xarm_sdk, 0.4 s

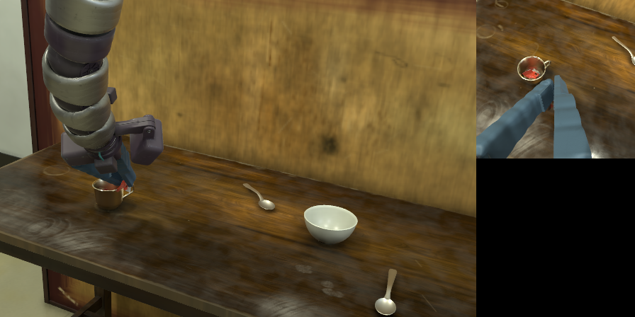R 489 241 104, 34 62 -71, 94 -30 20, 1. Camera 306 -834 592, 34 86 -37, 94 -34 6
arm.set_servo_cartesian([488.9, 240.7, 104.4, 164.4, -42.9, 83.2])
arm.set_gripper_position(6)

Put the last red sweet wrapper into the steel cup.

arm.set_servo_cartesian([474.5, 269.4, 119.6, 182.0, -45.1, 54.6])
arm.set_gripper_position(1)
